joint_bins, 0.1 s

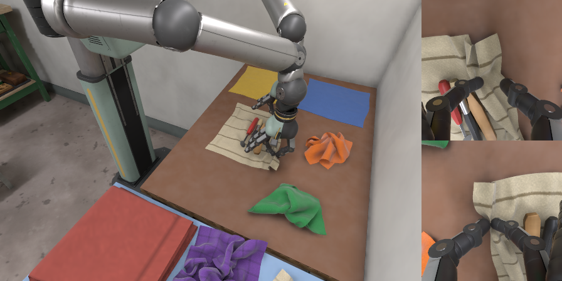R joints 95 2 -124 53 -65 23 -40, 653 -78 837, -1 -1 -100, -100 -9 1, 0, tips 0 -11 145, 23 87 141, 0 6 147, -23 87 141. L joints 96 12 -116 70 -68 13 -43, 616 94 850, 0 1 -100, 98 -22 0, 20, tips 0 19 145, 23 -102 129, 0 -18 147, -23 -98 133. Torso joints 718. Base. Camera 726 -655 1429, -34 63 -70, 89 45 -2

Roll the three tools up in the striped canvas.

128 128 128 128 128 128 128 1 128 128 128 128 128 128 128 128 128 128 128 128 126 124 125 119 130 131 120 40 128 128 128 128 128 128 128 128 128 128 128 128 128 128 128 128
